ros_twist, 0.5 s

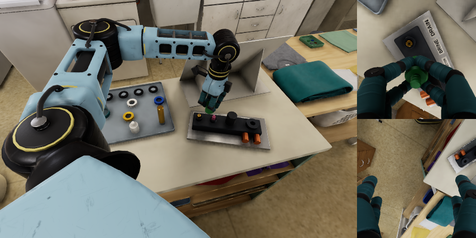R 542 -179 488, 0 0 -100, 0 100 0, 112, tips 19 -66 131, 19 66 131, -19 66 131, -19 -66 131. L 481 278 139, -1 1 -100, 99 13 -1, 0, tips 21 5 128, 19 -10 129, -19 -9 129, -19 9 129. Base. Head 46 52. Camera 107 55 597, 42 44 -79, 72 -69 0

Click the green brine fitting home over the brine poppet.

right_twist: {linear: {x: -0.001, y: 0.000, z: 0.001}, angular: {x: 0.00, y: 0.00, z: 0.00}}
right_gripper: {position: 0.112}
right_thumb: {thumb_x: 0.000, thumb_y: 0.000, thumb_z: 0.000}
right_index: {index_x: 0.000, index_y: 0.000, index_z: 0.000}
right_middle: {middle_x: 0.000, middle_y: 0.000, middle_z: 0.000}
right_ring: {ring_x: 0.000, ring_y: 0.000, ring_z: 0.000}
left_twist: {linear: {x: 0.009, y: -0.012, z: 0.000}, angular: {x: -0.01, y: 0.00, z: 0.03}}
left_gripper: {position: 0.000}
left_thumb: {thumb_x: 0.000, thumb_y: 0.015, thumb_z: 0.012}
left_index: {index_x: 0.000, index_y: -0.020, index_z: 0.021}
left_middle: {middle_x: 0.000, middle_y: -0.019, middle_z: 0.019}
left_ring: {ring_x: 0.000, ring_y: 0.019, ring_z: 0.019}
cmd_vel: {linear: {x: 0.000, y: 0.000}, angular: {z: 0.000}}
head: {pan: 0.00, tilt: 0.00}
